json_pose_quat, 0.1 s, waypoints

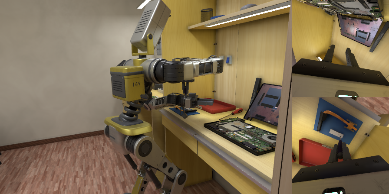R 428 42 128, 0 0 -100, -30 95 0, 13. L 260 -274 140, 46 -89 0, 89 46 0, 36. Base. Camera -572 -837 399, 58 78 -22, 80 -60 -5
{"right": {"position": [0.428, 0.042, 0.128], "rotation": [0.002, -0.154, 0.988, -0.001], "gripper": 0.013}, "left": {"position": [0.260, -0.274, 0.140], "rotation": [0.605, 0.368, 0.603, -0.367], "gripper": 0.036}, "base": [0.000, 0.000, 0.000]}

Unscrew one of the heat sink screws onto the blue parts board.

{"right": {"position": [0.427, 0.043, 0.123], "rotation": [0.001, -0.158, 0.987, -0.003], "gripper": 0.000}, "left": {"rotation": [0.604, 0.370, 0.601, -0.370]}}
